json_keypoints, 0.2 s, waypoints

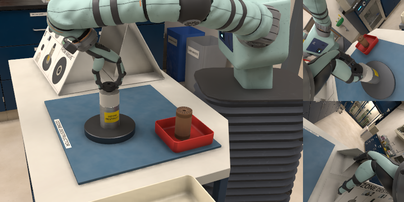R 468 31 1114, 0 0 -100, 100 0 0, 81, tips 13 -10 103, 18 89 104, 3 90 105. L 507 360 1006, 0 -1 -100, 97 26 0, 27, tips 14 -19 104, 17 -58 105, 3 -58 105. Base. Camera 456 1151 1341, -7 -90 -43, -100 6 3
{"right": {"points": [468.5, 31.5, 1233.7, 417.9, 31.2, 1113.8, 518.5, 31.2, 1113.6], "thumb": [12.6, -10.3, 103.3], "index": [17.8, 89.0, 104.3], "middle": [3.4, 89.6, 105.3]}, "left": {"points": [506.4, 361.2, 1126.5, 529.2, 366.2, 1006.5, 484.2, 354.2, 1006.5], "thumb": [14.2, -18.8, 104.3], "index": [17.3, -58.4, 105.3], "middle": [3.5, -57.6, 105.2]}, "base": [0.0, 0.0, 0.000]}

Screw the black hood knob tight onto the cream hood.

{"right": {"points": [469.0, 31.1, 1233.2, 418.5, 31.0, 1113.3, 519.1, 31.0, 1113.2]}, "left": {"points": [507.3, 360.3, 1126.2, 520.7, 350.9, 1006.3, 494.3, 369.5, 1006.2], "thumb": [13.2, -36.3, 99.8], "index": [16.7, -44.7, 101.4], "middle": [4.0, -50.1, 102.8]}, "base": [0.2, 0.0, 0.000]}
